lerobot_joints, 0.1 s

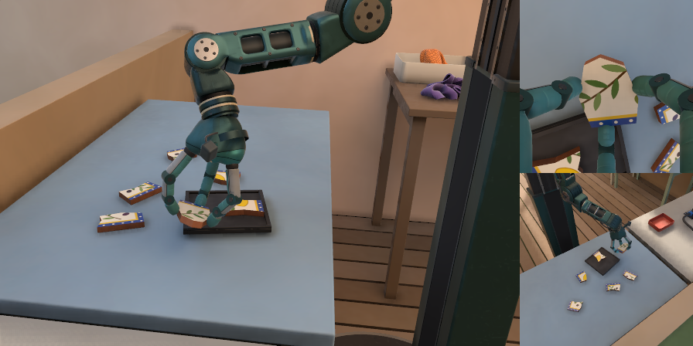R joints -21 9 73 33 -93 43, 400 196 76, 26 16 -95, 86 -49 15, 56, tips 0 -35 152, 32 18 152, -32 18 152. Torso joints 835. Base. Camera 229 915 452, 9 -92 -39, -99 -11 3
{"j1.pos": -21.2, "j2.pos": 9.0, "j3.pos": 72.9, "j4.pos": 32.5, "j5.pos": -92.7, "j6.pos": 42.7, "grip.pos": 38, "thumb_x.pos": 0.0, "thumb_y.pos": -34.9, "thumb_z.pos": 152.2, "index_x.pos": 31.8, "index_y.pos": 18.4, "index_z.pos": 152.1, "middle_x.pos": -31.7, "middle_y.pos": 18.3, "middle_z.pos": 152.3, "t1.pos": 834.7, "forward.pos": 0.0, "left.pos": 0.0, "turn_left.pos": 0.0}

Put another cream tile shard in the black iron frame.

{"j1.pos": -20.9, "j2.pos": 10.8, "j3.pos": 72.0, "j4.pos": 19.5, "j5.pos": -101.5, "j6.pos": 25.3, "grip.pos": 28, "thumb_x.pos": 0.0, "thumb_y.pos": -26.3, "thumb_z.pos": 149.8, "index_x.pos": 20.6, "index_y.pos": 11.8, "index_z.pos": 149.1, "middle_x.pos": -20.6, "middle_y.pos": 11.8, "middle_z.pos": 149.4, "t1.pos": 834.7, "forward.pos": 0.0, "left.pos": 0.0, "turn_left.pos": 0.0}
